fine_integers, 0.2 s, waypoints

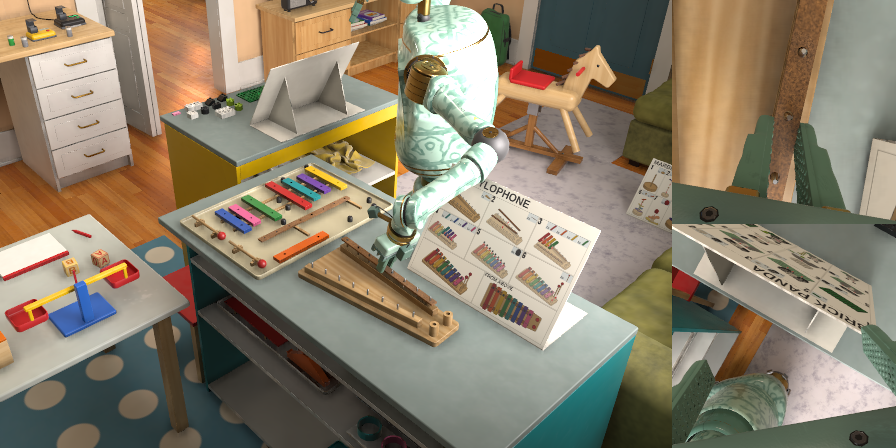R 327 -363 383, 41 -2 -91, -2 -100 1, 110. L 184 680 60, 25 -25 -94, -73 -69 -1, 17. Base. Camera 196 2119 1127, 6 -83 -55, -100 -8 0
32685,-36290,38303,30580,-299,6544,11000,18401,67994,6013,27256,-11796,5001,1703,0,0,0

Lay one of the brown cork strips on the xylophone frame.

32684,-36311,38434,30568,-331,6590,11000,18364,67952,5150,27256,-11795,5004,0,-5,-19,1
